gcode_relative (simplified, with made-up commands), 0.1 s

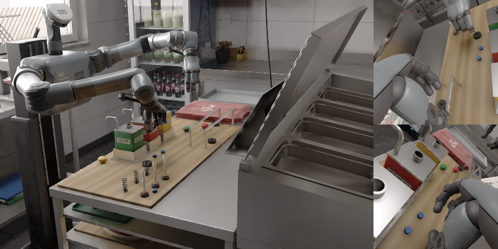R 610 -119 130, 0 1 -100, -6 100 1, 16, tips 17 24 108, 26 68 109, 6 44 75, -13 40 66. L 624 175 238, -2 0 -100, -56 83 1, 36, tips 17 -21 124, 26 -73 124, 6 -73 124, -13 -40 67. Base. Camera 1389 -1451 649, -41 86 -31, 90 43 -2

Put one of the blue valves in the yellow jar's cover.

T1 G91 G1 X-0.6 Y18.8 Z-11.7 A0.2 B0.1 C3.3 S14.0
T1 M100 (thumb) 0.5 2.4 -0.5
T2 G91 G1 X0.0 Y0.0 Z0.0 A0.0 B0.0 C0.0 S35.9
